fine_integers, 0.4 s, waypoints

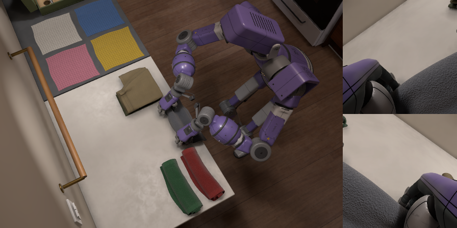R 531 -85 822, -5 3 -100, 100 0 -5, 30, tips 15 24 124, 21 69 126, 4 68 125, -13 64 122. L 531 78 823, -5 -3 -100, -100 0 5, 26, tips 15 -26 124, 21 -67 125, 4 -67 126, -12 -62 122. Base. Camera 879 619 2415, -20 -39 -90, -89 46 0
53054,-8542,82239,-21804,-21752,211,2951,1540,2377,12388,2095,6857,12587,393,6798,12498,-1269,6355,12208,53115,7817,82256,21826,-21767,-149,2640,1525,-2584,12448,2091,-6718,12521,426,-6730,12559,-1222,-6237,12179,0,0,0

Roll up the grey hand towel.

53083,-8550,82978,-21848,-21806,93,2828,1445,2393,12385,2095,6769,12594,394,6698,12498,-1268,6253,12207,53117,7867,83010,21855,-21796,-73,2370,1442,-2632,12439,2091,-6518,12521,426,-6671,12573,-1222,-6037,12179,-30,-9,0
